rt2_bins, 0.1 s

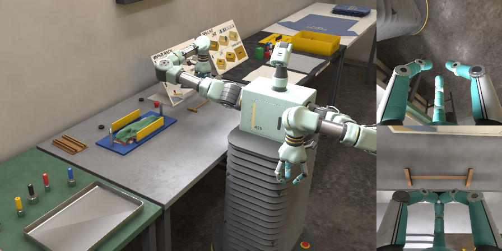R -197 -526 934, 0 0 -100, -88 48 0, 3, tips 0 -10 131, 8 5 131, -8 4 131. L 405 220 971, 0 0 -100, 0 100 0, 31, tips 0 23 147, 20 -12 147, -21 -12 146. Base. Camera 1580 598 1822, -73 -50 -48, -57 82 0

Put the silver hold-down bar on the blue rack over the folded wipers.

0 130 128 133 128 127 136 255 128 128 128 128 128 128 128 128 128 128 128 128 128 128 128 198 128 128 128 128 128 128 128 128 128 128 128 128
